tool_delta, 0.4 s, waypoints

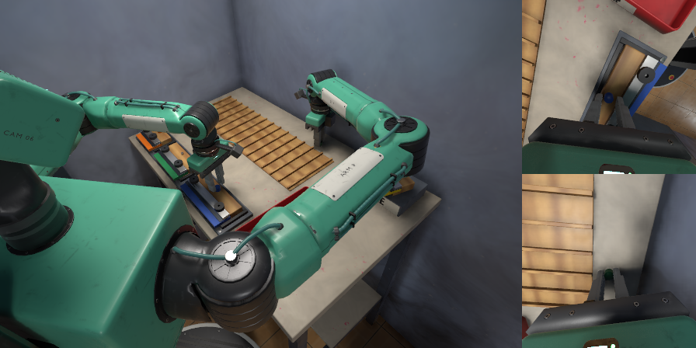R 142 638 826, 0 100 -1, 60 0 80, 17. L -178 590 602, -1 100 0, -60 0 -80, 25. Base. Camera 652, -6 68 73, 100 9 0

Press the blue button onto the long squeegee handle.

R501500500499500500492 L500500510501501500497 B500500500
